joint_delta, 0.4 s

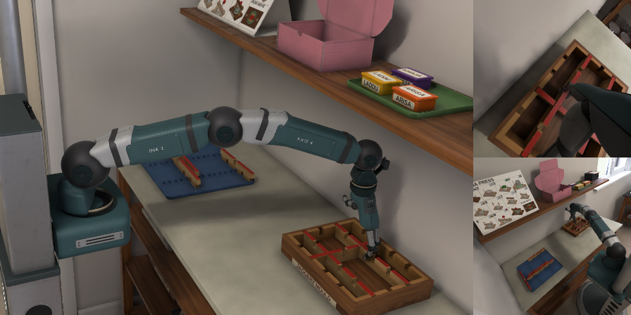R joints 23 66 41 71 71, 709 -235 85, 7 59 -81, -2 -81 -59, 96, tips 15 -36 106, 23 130 107, 2 130 108. Torso joints 616. Base. Camera -215 -1279 908, 42 80 -42, 89 -45 5

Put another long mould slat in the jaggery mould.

R500503501496500500t500500500i494506493m506494507
